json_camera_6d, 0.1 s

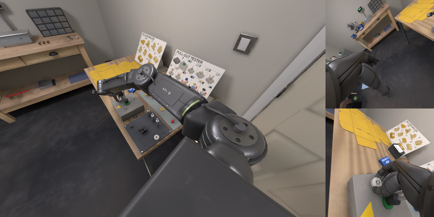R -303 -67 753, -3 64 77, 13 -76 64, 23, tips 12 21 105, 21 56 106, 5 57 105, -8 36 47, -18 36 42. L -468 113 235, 0 66 75, 74 50 -44, 81, tips 13 10 103, 18 -89 104, 3 -90 105, -11 -90 102, -24 -88 86. Base. Head -48 49. Camera 594, 0 -66 -75
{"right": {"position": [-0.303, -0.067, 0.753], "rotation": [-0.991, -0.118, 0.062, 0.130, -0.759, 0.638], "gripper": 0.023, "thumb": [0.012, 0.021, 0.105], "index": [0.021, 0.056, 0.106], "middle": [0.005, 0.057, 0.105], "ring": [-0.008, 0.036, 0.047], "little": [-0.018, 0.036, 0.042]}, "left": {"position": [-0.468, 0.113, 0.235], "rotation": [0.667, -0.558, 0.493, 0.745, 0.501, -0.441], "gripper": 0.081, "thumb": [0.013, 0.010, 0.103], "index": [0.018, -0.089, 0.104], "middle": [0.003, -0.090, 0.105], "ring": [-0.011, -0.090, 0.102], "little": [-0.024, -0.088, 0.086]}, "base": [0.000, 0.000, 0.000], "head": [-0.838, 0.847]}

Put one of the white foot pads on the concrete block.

{"right": {"position": [-0.302, -0.061, 0.760], "rotation": [-0.991, -0.118, 0.061, 0.130, -0.760, 0.637], "gripper": 0.008, "thumb": [0.013, 0.026, 0.104], "index": [0.020, 0.052, 0.105], "middle": [0.005, 0.054, 0.104], "ring": [-0.009, 0.036, 0.047], "little": [-0.018, 0.035, 0.043]}, "left": {"position": [-0.468, 0.113, 0.235], "rotation": [0.668, -0.558, 0.493, 0.745, 0.501, -0.441], "gripper": 0.081, "thumb": [0.013, 0.010, 0.103], "index": [0.018, -0.089, 0.104], "middle": [0.003, -0.090, 0.105], "ring": [-0.011, -0.090, 0.102], "little": [-0.024, -0.088, 0.086]}, "base": [0.000, 0.000, 0.000], "head": [-0.837, 0.846]}
